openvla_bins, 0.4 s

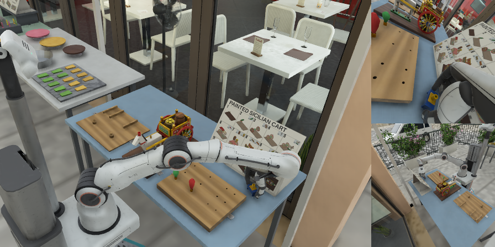R 301 288 1391, -4 81 58, -34 -56 76, 37, tips 21 26 176, 21 107 178, 9 61 106, -14 57 94, -30 56 85. Base. Camera 1048, 3 -81 -59

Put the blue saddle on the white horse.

128 128 128 128 128 128 52 128 132 128 128 126 128 128 128 128 128 128 128 128 128 128 128 128 128
